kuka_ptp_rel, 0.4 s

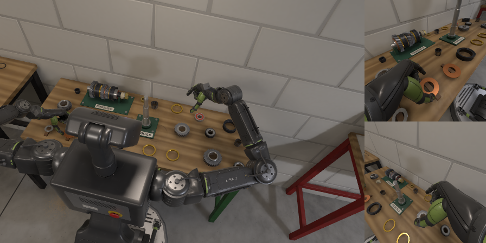R joints 88 67 -61 108 107 -69 33, 450 -196 1079, -15 49 -86, 94 34 3, 54, tips 15 0 124, 15 94 126, 6 44 74, -10 40 66, -21 39 59. L joints 77 100 -102 109 136 -42 -34, 324 364 826, -19 -48 -86, -93 38 -1, 41, tips 15 -8 125, 15 -85 126, 6 -43 75, -10 -40 67, -21 -39 60. Torso joints 342. Base. Camera -280 -214 1895, 60 3 -80, 20 -97 12

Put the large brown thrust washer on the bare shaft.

R: GRIP(54.6)
L: PTP_REL {A1 -1.12, A2 -1.26, A3 -2.89, A4 -0.62, A5 2.02, A6 3.10, A7 -3.80}
L: GRIP(41.0)
